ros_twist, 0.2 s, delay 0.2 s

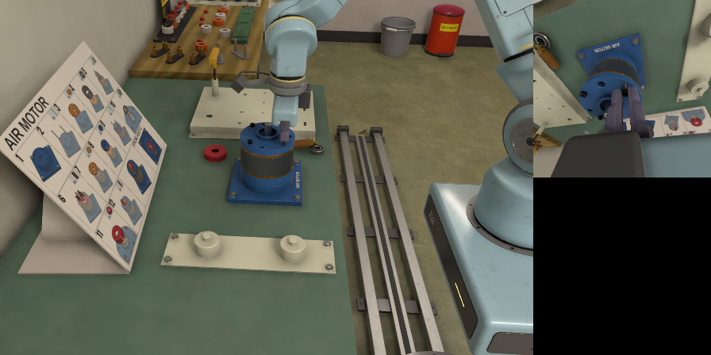R 460 -162 124, 0 -2 -100, 3 100 -2, 8. Base. Camera 463 624 574, 3 -81 -58, -100 -5 2

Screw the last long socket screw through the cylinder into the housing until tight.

twist: {linear: {x: 0.002, y: 0.000, z: -0.003}, angular: {x: 0.00, y: 0.00, z: 0.00}}
gripper: {position: 0.000}
cmd_vel: {linear: {x: 0.000, y: 0.000}, angular: {z: 0.00}}
